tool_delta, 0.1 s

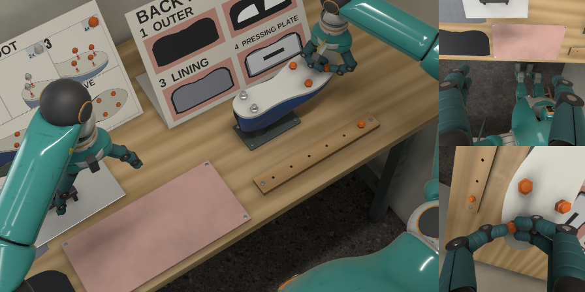R 195 1248 960, 0 100 0, -87 0 48, 7, tips 0 -14 129, 12 11 131, -12 10 132. L -246 1029 559, 0 100 0, 86 0 52, 126, tips 0 75 145, 12 -74 147, -12 -74 147. Base. Camera 1386, -3 85 52, 100 4 0

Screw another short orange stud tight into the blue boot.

R500500501500501555493t500505498i500495498m500494496 L500500500
